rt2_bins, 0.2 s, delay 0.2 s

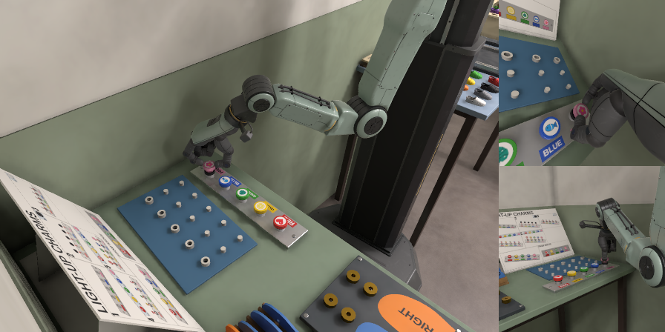R 506 -303 863, 1 -2 -100, 52 -86 2, 15, tips 22 32 129, 23 80 130, 8 52 83, -13 50 73. Camera 1038 282 1535, -58 -48 -65, -65 76 1

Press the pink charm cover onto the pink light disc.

0 128 128 124 128 128 127 226 128 128 128 128 128 128 128 128 128 128 128 128
